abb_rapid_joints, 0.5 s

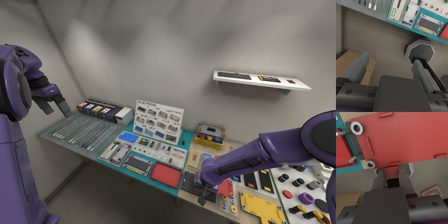R joints 131 3 26 121 -52 -28 89, 377 -105 113, 0 0 -100, -14 -99 0, 29. L joints 154 6 -53 78 48 -98 -24, 416 568 468, 0 0 -100, 0 -100 0, 94. Torso joints 788. Base. Camera 135 18 765, 78 17 -60, 21 -98 0
T_ROB_R: MoveAbsJ [130.8,2.6,26.3,121.2,-52.5,-28.4,88.7], vmax, fine, tool0;
T_ROB_R: g_MoveTo 29.1;
T_ROB_L: MoveAbsJ [153.6,6.3,-53.5,77.6,47.6,-98.0,-24.4], vmax, fine, tool0;
T_ROB_L: g_MoveTo 94.0;
Set_torso [788.3];
Set_base [0.0,0.0,0.0];

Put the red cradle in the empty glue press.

T_ROB_R: MoveAbsJ [128.0,-1.9,28.7,116.8,-50.2,-29.3,90.5], vmax, fine, tool0;
T_ROB_R: g_MoveTo 20.0;
T_ROB_L: MoveAbsJ [153.5,6.4,-53.5,77.5,47.6,-98.0,-24.4], vmax, fine, tool0;
Set_base [-0.1,0.0,0.0];
